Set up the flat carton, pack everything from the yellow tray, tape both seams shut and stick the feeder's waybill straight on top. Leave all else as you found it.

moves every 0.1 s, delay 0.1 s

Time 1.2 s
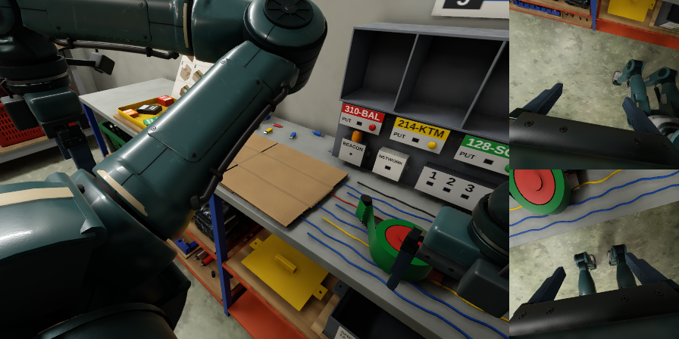C535 R558579287500600500571500430110e611536234 L434558331500600499572500430110e509513328 E545535

hold
E490502
E466507
E432514
E400521
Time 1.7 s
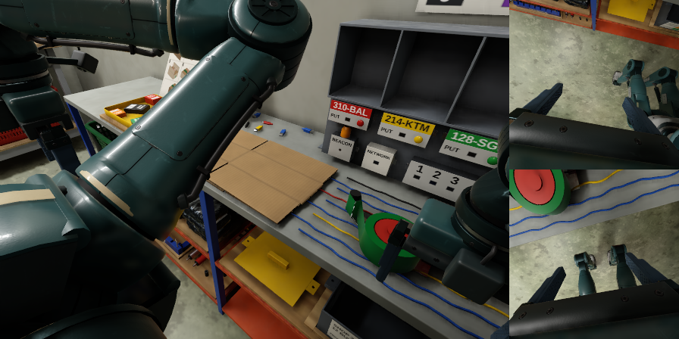C536 R551578293500600500579500438110e609535247 L423558322500600499579500439110e497512328 E538536

E379525
E375526
E389523
E419517
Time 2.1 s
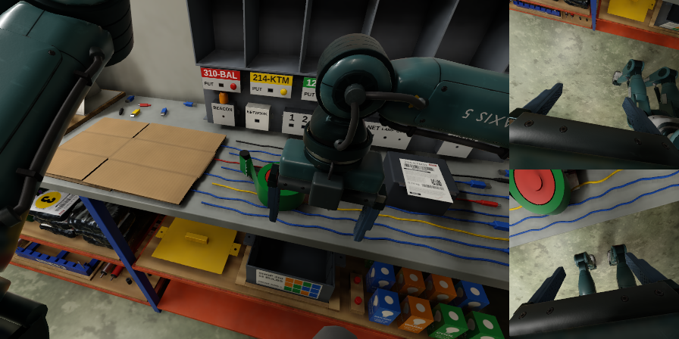C541 R518576308500600500598500478110e591533292 L390556280500600500598500479110e454510317 E512541

hold
hold
hold
hold
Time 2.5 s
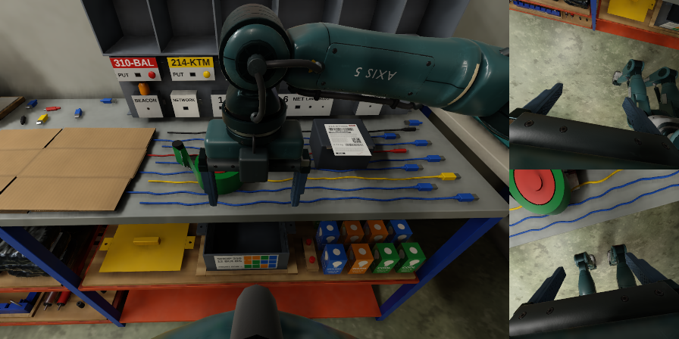C544 R501576311500600500600500499110e575532310 L382555255500600500600500501110e437509306 E500544

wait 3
R500499500 L500499500
R500496500e500496500 L500496500e500496500
R500491500e500491500 L500491500e500491500
R500486500e500486500 L500486500e500486500
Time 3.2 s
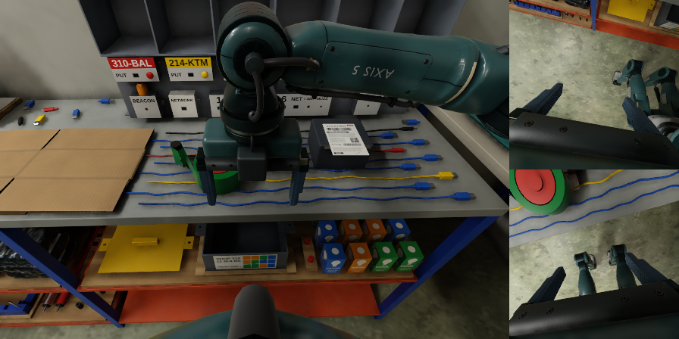C544 R500575310500600500600500500110e575532311 L381554255500600500600500501110e437509305 E500544

R500482500e500482500 L500482500e500482500
R500477500e500478500 L500478500e500479500
R500473500e500476500 L500474500e500476499
R500475500e500476500 L500474500e500476499
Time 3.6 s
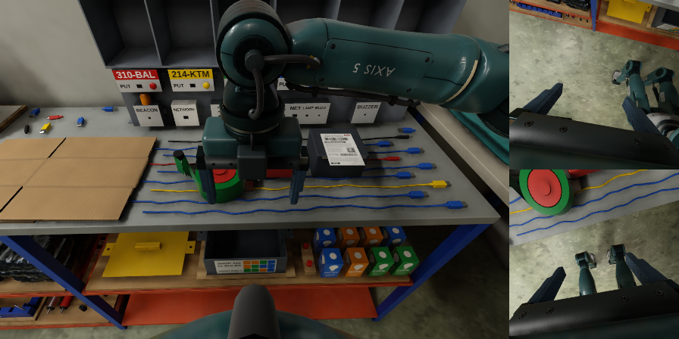C544 R500574311500600500600500500110e575533311 L381554255500600500600500501110e437510305 E500544

R500477500e500477500 L500476500e500477500
R500478500e500478500 L500478500e500478500
R500478500e500479500 L500479500e500479500
R500480500e500480500 L500480500e500479500
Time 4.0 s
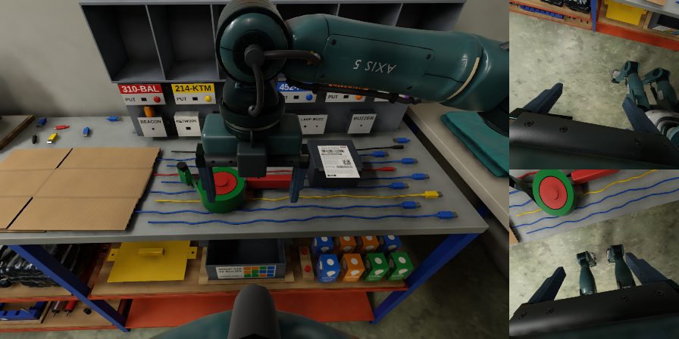C544 R500574311500600500600500500110e575531311 L382553255500600500600500501110e437509305 E500544

R500480500e500479500 L500479500e500479500
R500479500e500478500 L500478500e500479500
R500479500e500479500 L500479500e500479500
R500478500e500479500 L500479500e500478500
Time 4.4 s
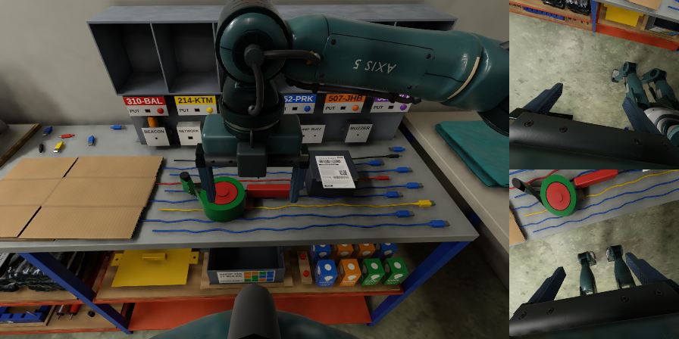C544 R500574311500600500600500500110e575531311 L381553255500600500600500501110e437509305 E500544

R500478500e500478500 L500478500e500478500
R500479500e500478500 L500479500e500479500
R500480500e500479500 L500479500e500479500
R500479500e500479500 L500479500e500479500
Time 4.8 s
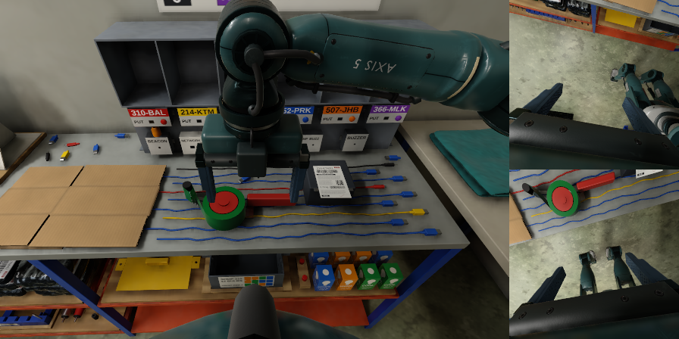C544 R500574311500600500600500500110e575531311 L382553255500600500600500501110e437509305 E500544

R500479500e500479500 L500479500e500479500
R500480500e500480500 L500480500e500479500
R500479500e500479500 L500480500e500479500
R500478500e500479500 L500479500e500479500
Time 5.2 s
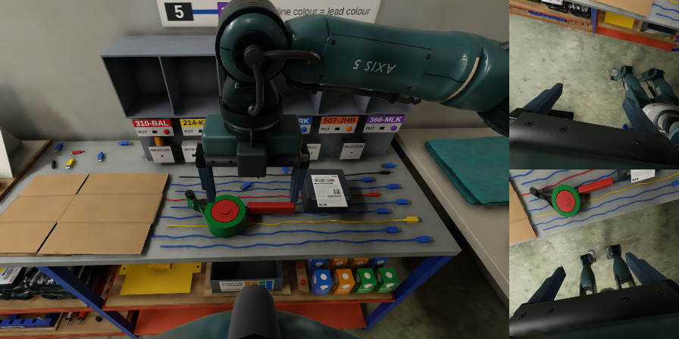C544 R500574311500600500600500500110e575531311 L382553255500600500600500501110e437509305 E500544

R500479500e500479500 L500479500e500479500
R500480500e500479500 L500479500e500479500
R500481500e500480500 L500481500e500480500
R500484500e500482500 L500485500e499482501
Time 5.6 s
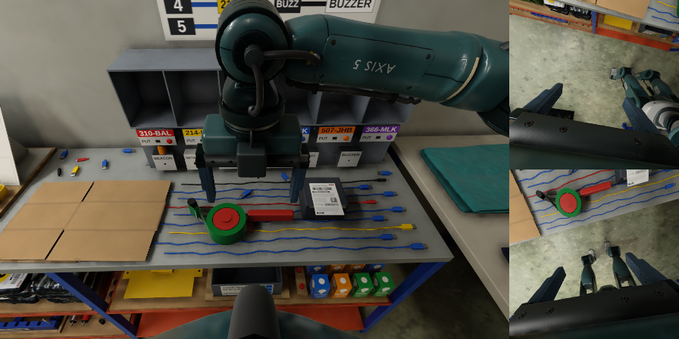C544 R500574311500600500600500500110e575532311 L382553255500600500600500501110e437510305 E500544

R500490500e501487500 L500490500e499486501
R500495500 L500495500
R500499500
hold
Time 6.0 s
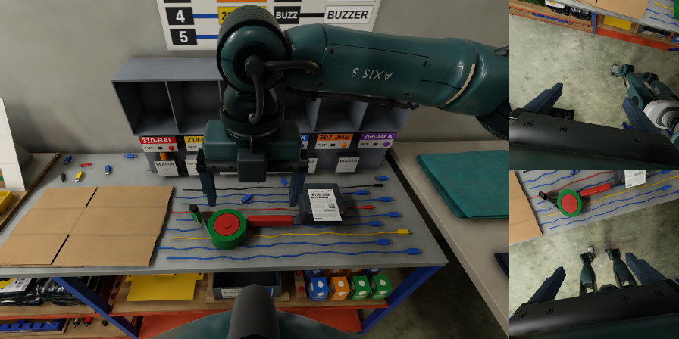C544 R500576311500600500600500500110e575532311 L382555255500600500600500501110e437509306 E500544

R500499500
hold
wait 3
L501500500499500500500
L502501500498500499500
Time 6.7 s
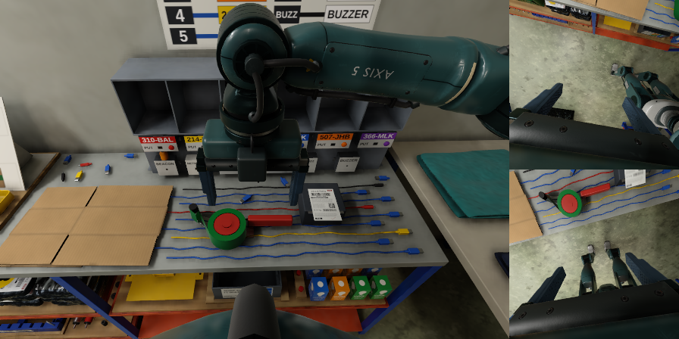C544 R500575311500600500600500500110e575532311 L382555255500600499600500501110e437510306 E500544

L503502501497499499500
L503503501496499498500
L504504500495499498500
L505504500495499498500e503514506
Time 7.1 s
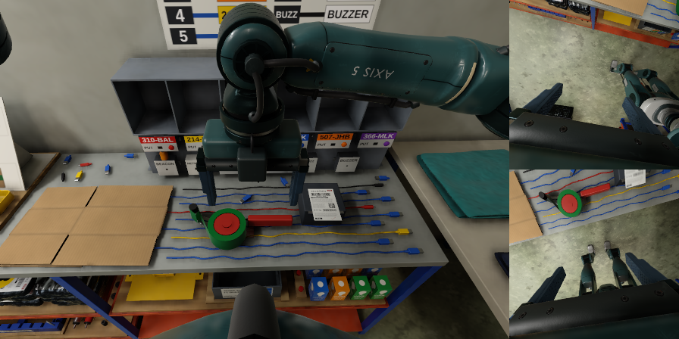C544 R500575311500600500600500500110e575532311 L383556255503600495600497502110e438512307 E500544

L505504501494499498500e504516506
L506505501493498498500e505518506
L507506500492498497500e506519506
L508507500491498497500e507522506
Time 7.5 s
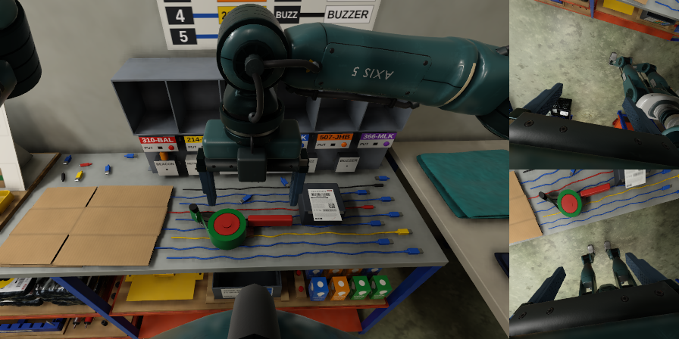C544 R500576311500600500600500500110e575532311 L386558255506598484600494505110e440521310 E500544

L508508499490498497500e507523505
L509508498490497497500e507525505
L510508497489497496500e507528505
L511508495487497496500
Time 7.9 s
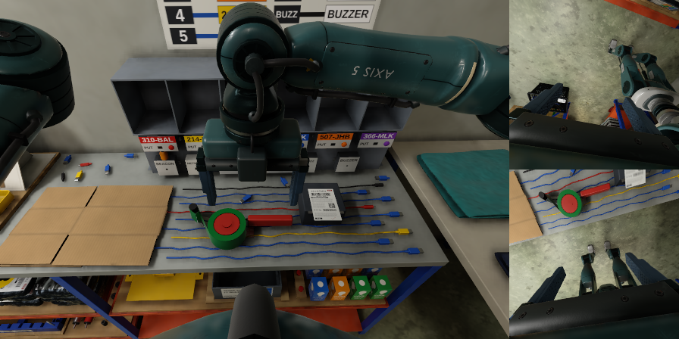C544 R500575311500600500600500500110e575532311 L389561255511595471599491509110e442528311 E500544

L511508492485496496500
L512507489484495496500e503533500
L512505485482494495500e500536499
L513501480480493494500e499537498
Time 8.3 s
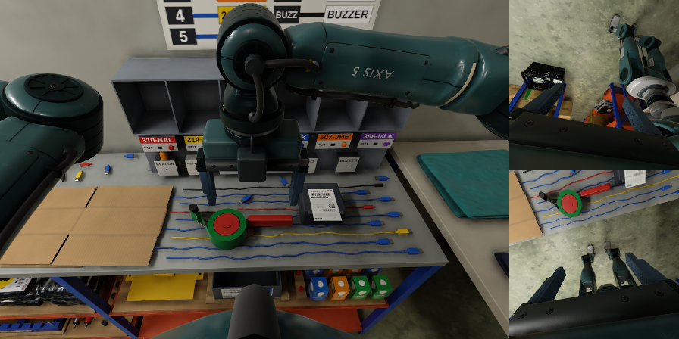C544 R500576311500600500600500500110e575532311 L394564251519586452598488518110e445541312 E500544

L514495476478492493500e495538496
L515488472475490493500e489538493
L516480469473488491500e482540490
L518470469471486490500e476541486
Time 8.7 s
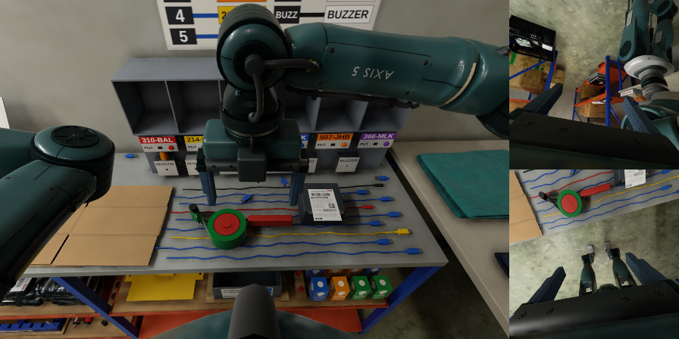C544 R500576311500600500600500500110e575532311 L401560238537558428592488537110e440561309 E500544

L521460473470483489500e471541482
L523453481470480488500e467539479
L525449491471477488500e464536475
L525447503472475488500e463532471
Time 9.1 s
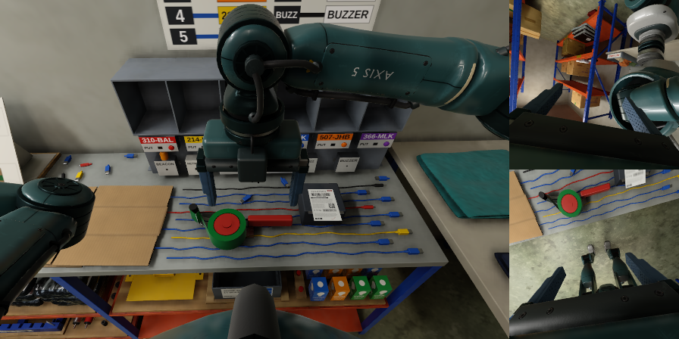C544 R500576311500600500600500500110e575532311 L409543230561522424578494562110e431574303 E500544

L525448515473472489500e462529467
L524452527475470491500e461526463
L521457538477467494500e460522460
L518464549479465497500e461516458
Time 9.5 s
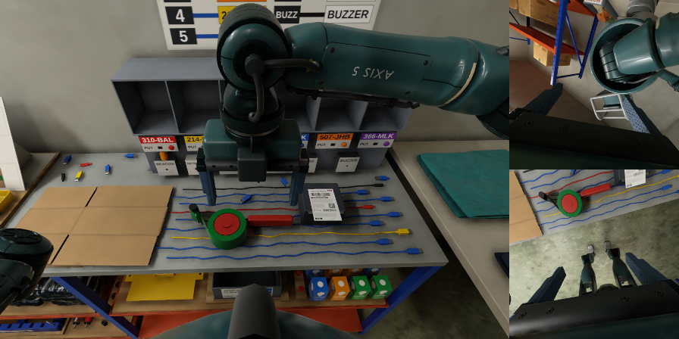C544 R500576311500600500600500500110e575532311 L421520241591486461542516589110e411588286 E500544

L513473557480463499500e462511456
L507484564482462503500e463507454
L500494569483462507500e463501452
L493503572485462511500e465494452
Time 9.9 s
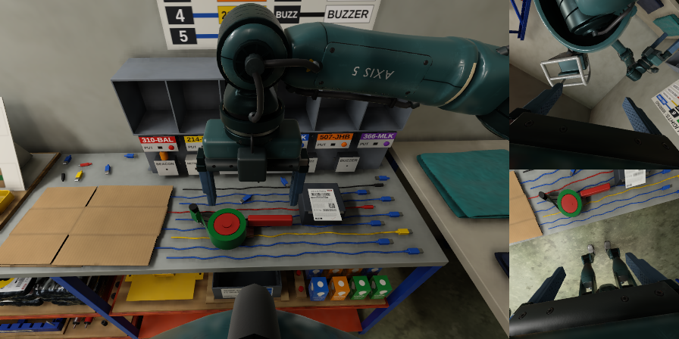C544 R500575311500600500600500500110e575532311 L424512267598487517490541590110e395591267 E500544

L487512572486462516500e466487453
L483522573485465522500e465478454
L486534574484471526500e466470457
L499545569483481526500e471466466
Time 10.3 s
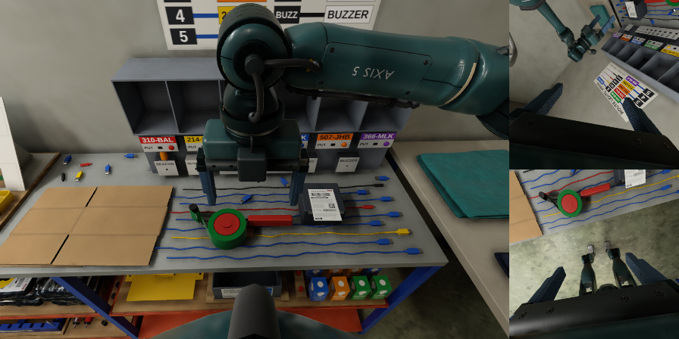C544 R500576311500600500600500500110e575532311 L418519294580517557443548567110e384586252 E500544

L516550555482493519500e479469478
L529551539483502511500e486475487
L535553526483506505500e490480493
L536555516483506501500e492483495
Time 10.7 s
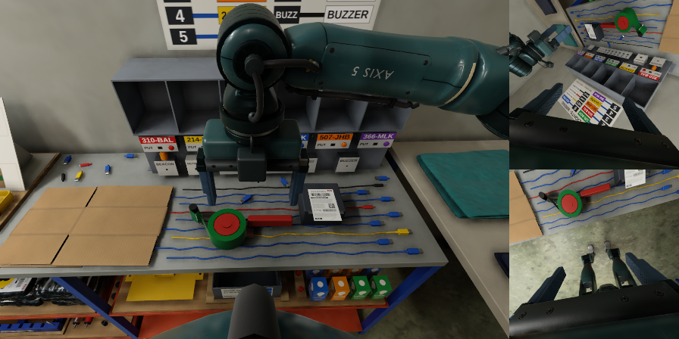C544 R500576311500600500600500500110e575532311 L428543317568552551427547550110e373571241 E500544

L537554507482506497500e493484496
L537551500480505494500e494483498
L538543494478502490500e494481500
L538530490475498485500e495481503
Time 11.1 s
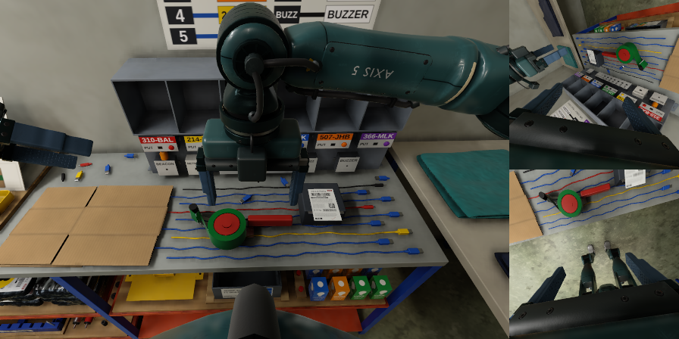C544 R500576311500600500600500500110e575532311 L443565318575558531434565538110e370563240 E500544

L538514489471494479500e495482504
L535499492466489474500e495480504
L530487498461484470500e496480504
L522478507458479469500e496479502
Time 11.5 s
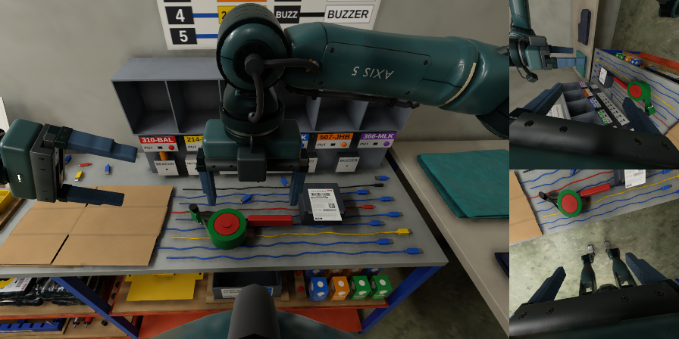C544 R500576311500600500600500500110e575532311 L457567315589541519460591492110e368555242 E500544

L512476515455476469500e496477500
L502480522453474470500e496477498
L491487528453472471500e498480497
L481495532453470471500e498481494
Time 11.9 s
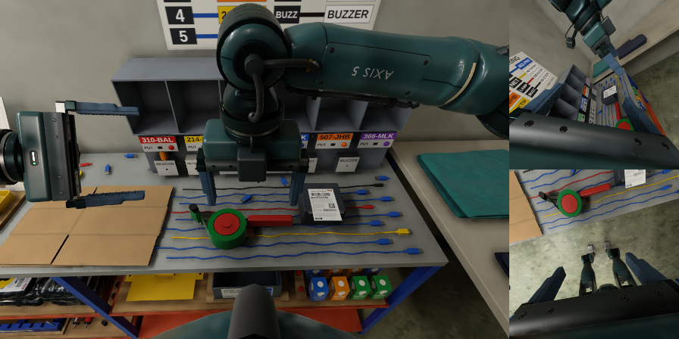C544 R500575310500600500600500500110e575532311 L459559323592517535515569429110e367546241 E500544

L472504533453469472500e499481492
Re500501501 L464513532454468473500e499482490
L457521528455466473500e499483489
L450528523456464473500e499484486
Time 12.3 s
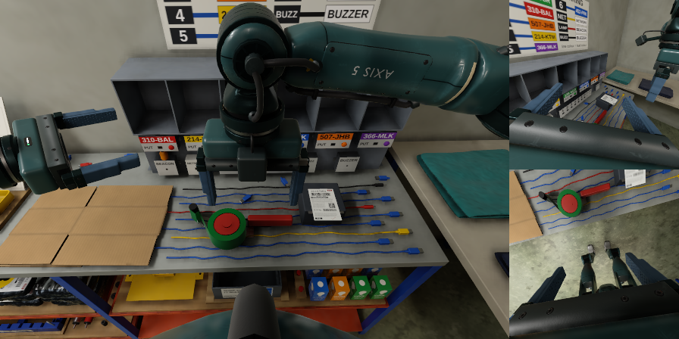C544 R500575311500600500600500500110e575532311 L444563336573516566567498426110e367538237 E500544

L445536515458463473500e500486485
L442541507460462473500
L441546498462462474500
L444548491465462477500
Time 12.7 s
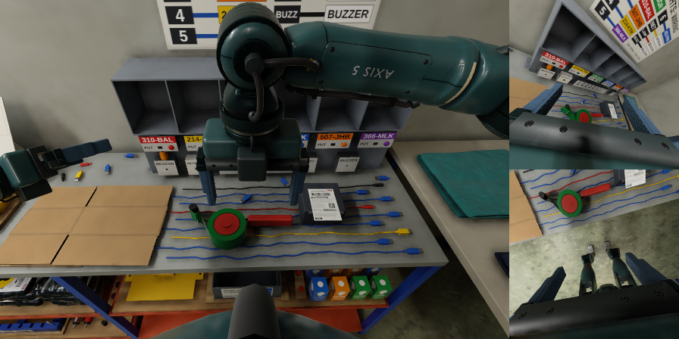C544 R500575311500600500600500500110e575532311 L420581340541538583578439489110e367533231 E500544

L449549486468464482500
L458548485471469488500e499505498
L470543487474477495500e498512504
L484535491478487501500
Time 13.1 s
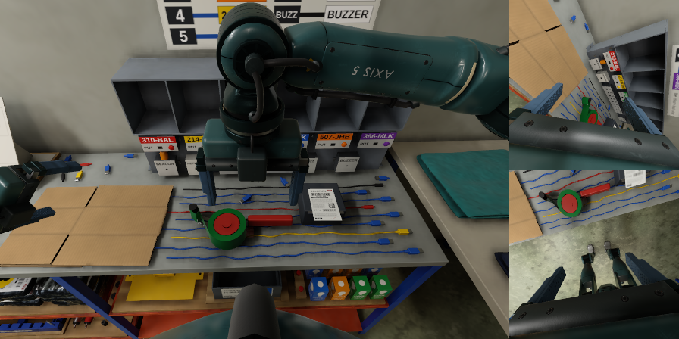C544 R500576311500600500600500500110e575532311 L401601334515567573556433549110e367535230 E500544

L495528496481496506500
L502521501484503509500
L507515504486508511500
L510511505487512511500
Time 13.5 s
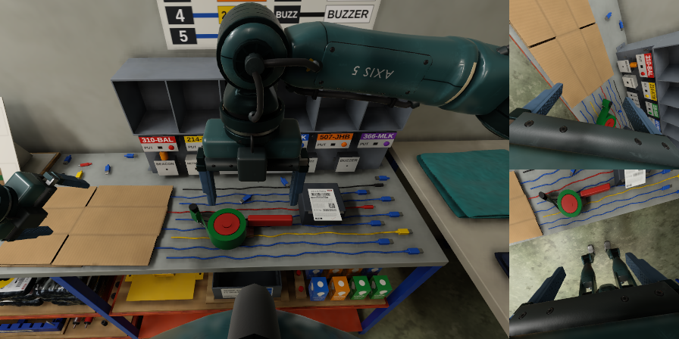C544 R500575311500600500600500500110e575532311 L401610333507584554563454563110e367542239 E500544

L513508506487514510500
L515504506488515509500e505512530
L516502505489516509500
L516500504490516508500
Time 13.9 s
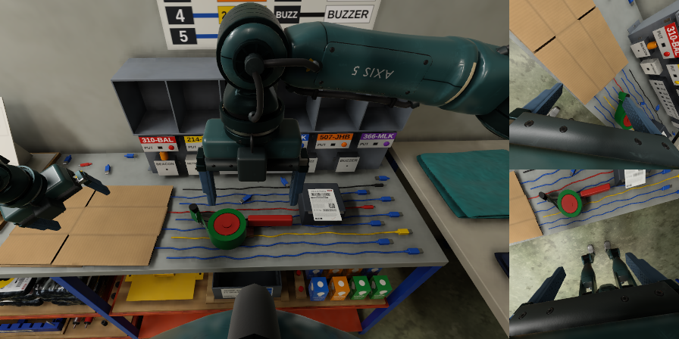C544 R500576311500600500600500500110e575532311 L406613335505592539579472555110e368547248 E500544

L516499502490516507500
L515497501490516505500
L515496500490515505500
L515495499491515504500
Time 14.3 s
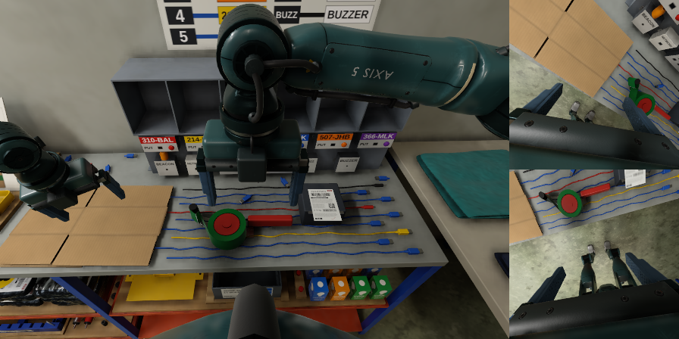C544 R500576311500600500600500500110e575532311 L414612336503598522593489536110e372551261 E500544

L514495499492514504500
L513495499493513503500
L511495499493512502500
L510494498494511502500
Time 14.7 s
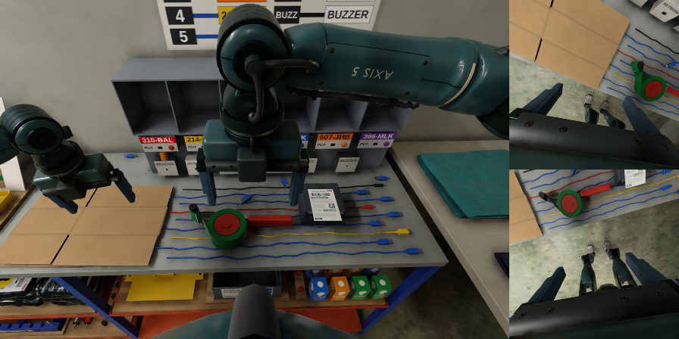C544 R500576311500600500600500500110e575532311 L419609336502599510598496518110e376552269 E500544

L509495498494509502500e507505512
L508495498495508502500
L507496498496507501500
L505496499497506500500
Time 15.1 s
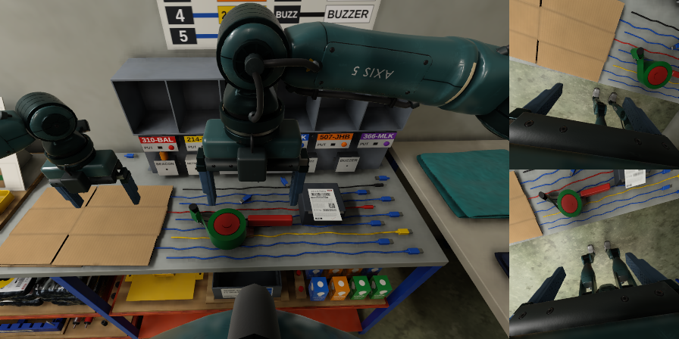C544 R500575311500600500600500500110e575532311 L422607335500600503600499506110e378553272 E500544

L503497499498504500500
L503498500498503501500
hold
hold
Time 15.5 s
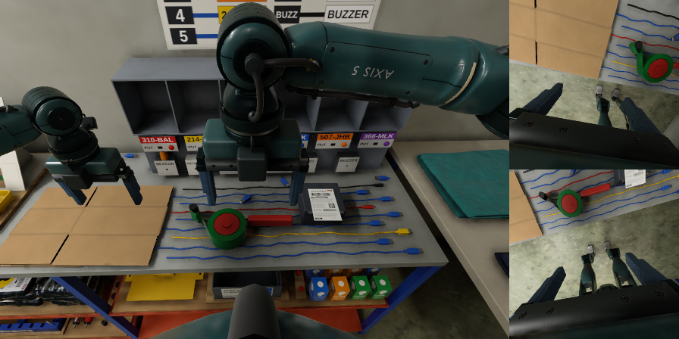C544 R500575311500600500600500500110e575532311 L424606335500600500600500500110e379553275 E500544

L500500499
hold
hold
hold
R499500499499501501500
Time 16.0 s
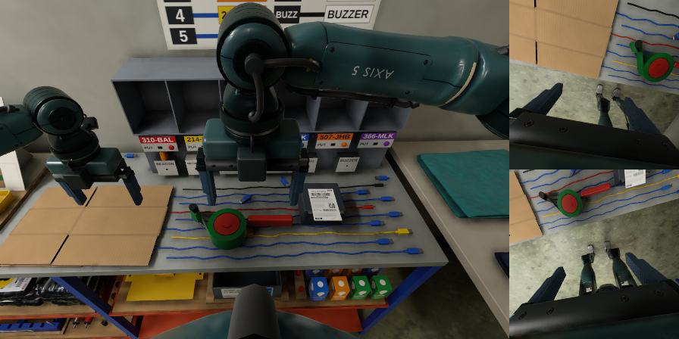C544 R500575311500600500600500500110e575532311 L424606334500600500600500501110e379553275 E500544

R498501497498502502500
R496502494496503503500e501501500
R493502491493505505500e504498499
R490502488490508507500e504501499
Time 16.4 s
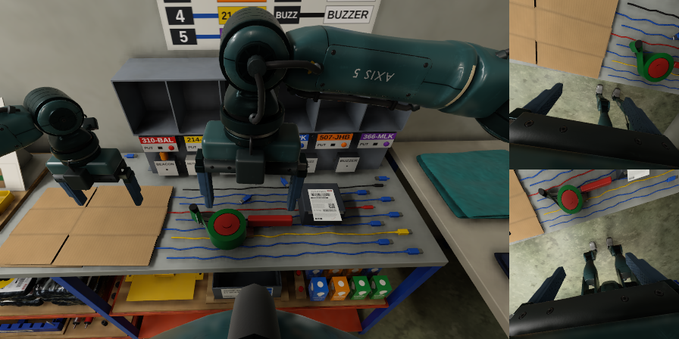C544 R499577308495600494600505495110e576533310 L424607334500600500600500501110e379553275 E500544

R488502485488511509500e508502498
R486500483485513510500e508502498
R484498481483515511500e508504498
R480494481480518511500e510505498
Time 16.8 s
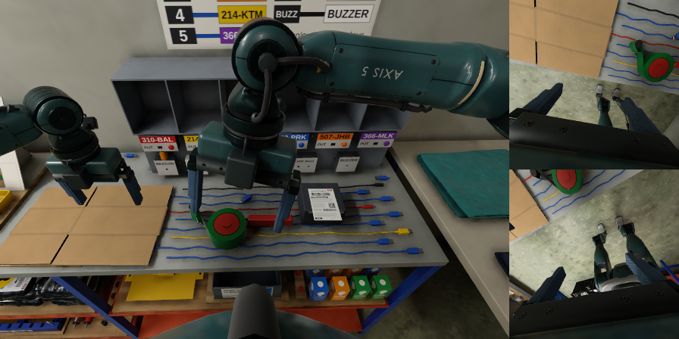C544 R493576301479595476596515475110e579534310 L424606334500600500600500501110e379553275 E500544

R478490481477522512500e511504497
R476485484474525512500e514503496
R475480488471527513500e513505496
R474475495468530512500e515506495 Le500502499
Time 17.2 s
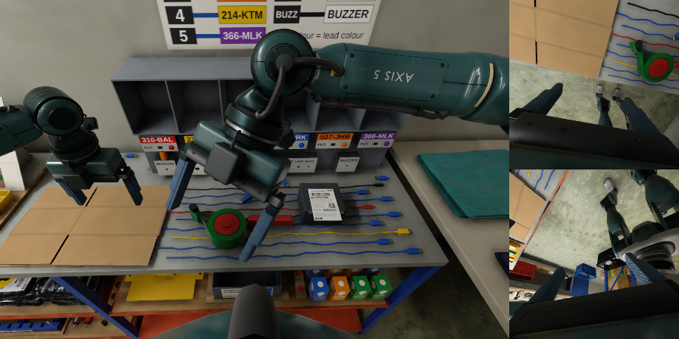C544 R484571295455579459580515443110e583534309 L424606334500600500600500501110e379553275 E500544

R474471504464532512500e516505494
R475468515462535511500e516506494 Le500503500
R478466527459537510500e517507493
R484468538456538510500e517506493 Le500497500
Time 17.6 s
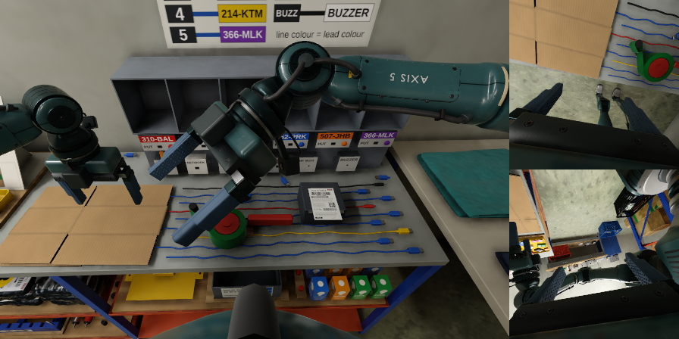C544 R472557300419540457537479410110e590537306 L424606334500600500600500501110e379553275 E500544

R491474551454540509500e517507492 Le500500500
R500480564452541509500e518507492
R511490573450542509500e517508491
R522503579449543509500e518507490
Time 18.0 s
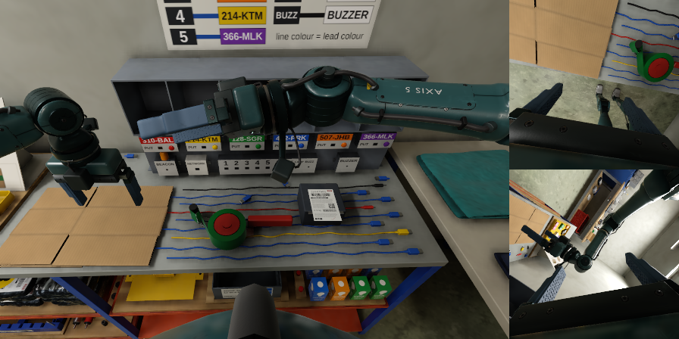C544 R472549325401511496494422437110e597540302 L424607334500600500600500501110e379554275 E500544

R534517580449544509500
R546530577449545509500
R557540570449545510500
R563544560448546513500
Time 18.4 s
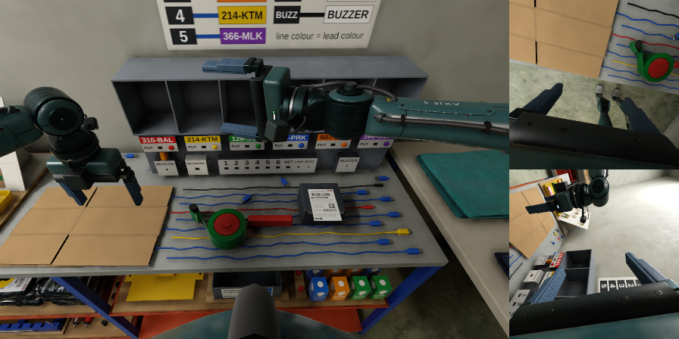C544 R486557354411513544488401506110e603541299 L424606334500600500600500501110e379553275 E500544

R562540547448545517500
R560537534449544521500
R562538522453544520500
R566541509457544516500e511512490
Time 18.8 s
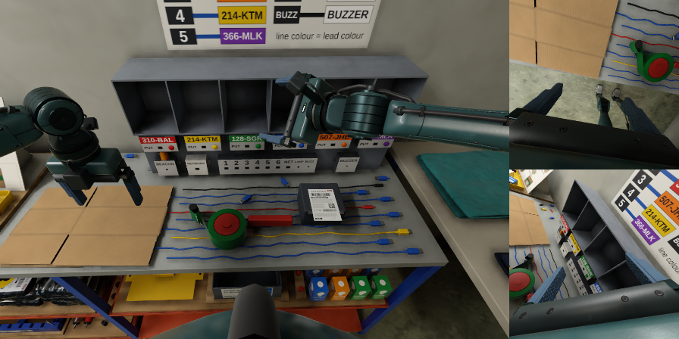C544 R516576373448545573545442568110e609543295 L424606334500600500600500501110e379553275 E500544

R568542496461541512500e512513488
R565541485463538509500e514510486
R559537476466535507500e512508487
R551532468468531505500e511510487
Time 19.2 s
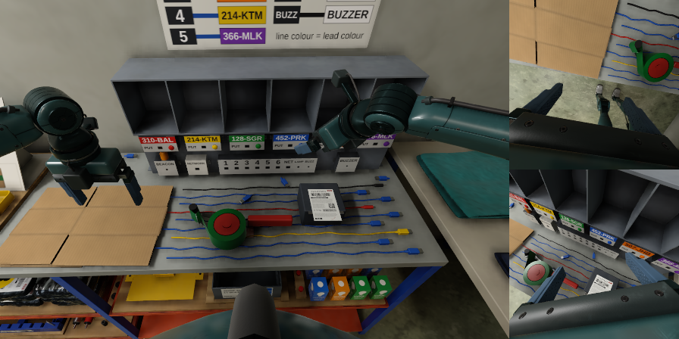C544 R540591370475574563583482554110e613547290 L424606334500600500600500501110e379553275 E500544

R545527463470527503500e511507487
R542521462473523501500e511507486
R541516463477519499500e511507485
R538512465480514497500e511505485
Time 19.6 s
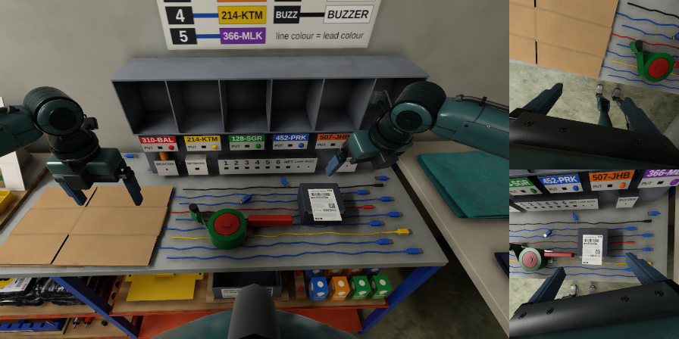C544 R562603353492595530598503518110e619551282 L424606334500600500600500501110e379553275 E500544

R534509467483511497500e510505485
R529506471485508497500e508505487
R525504475487506497500e507502489
R520502480490505498500e505501492
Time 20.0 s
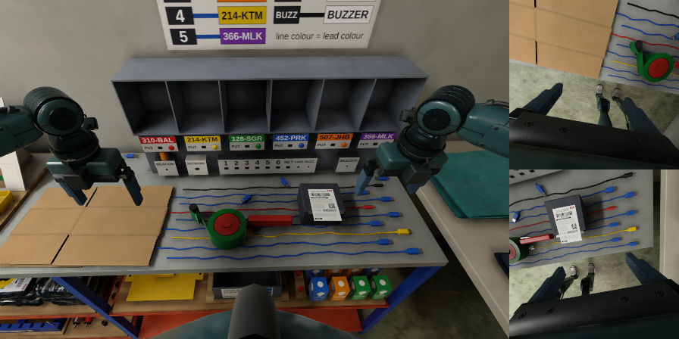C544 R573606341498599510600502505110e622553278 L424606334500600500600500501110e379553275 E500544

R514501485493504498500e503501495
R509501489495502499500e502501496
R504500495
R502500499499500500500
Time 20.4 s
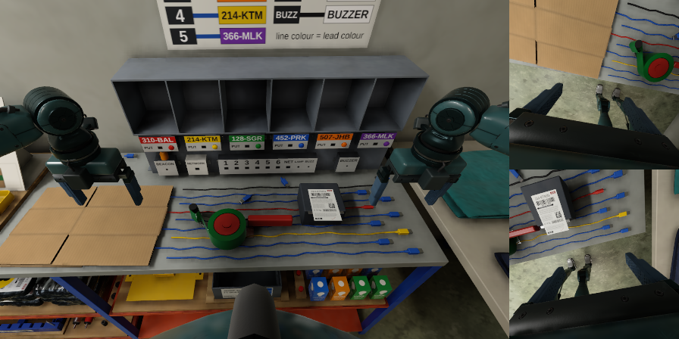C544 R579607335500600500600500500110e624553274 L424606334500600500600500501110e379553275 E500544

R500500500
hold
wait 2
B500502500
B501505500
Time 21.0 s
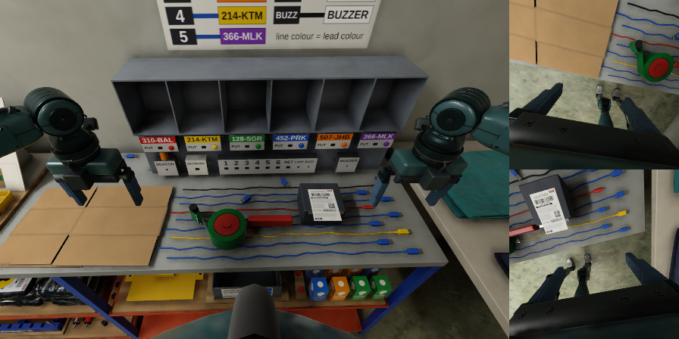C544 R579607335500600500600500501110e624553275 L424607334500600500600500501110e379553275 E500544

B501508501
B502511501
B502514501
B503517501
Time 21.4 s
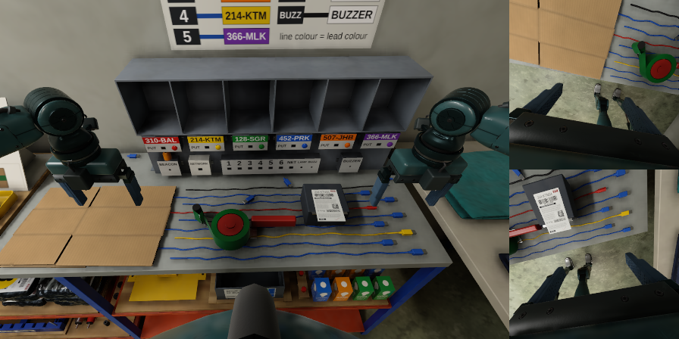C544 R579607335500600500600500501110e623553275 L424606334500600500600500501110e378553275 E500544

B503519502
B503522502
B503524502
B504526503
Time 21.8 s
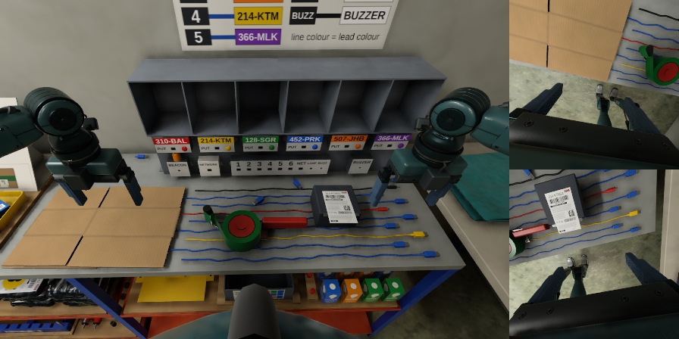C544 R579607335500600500600500501110e623553275 L424607334500600500600500501110e378553275 E500544

B504528503
B505531503
B505533503
B505535503
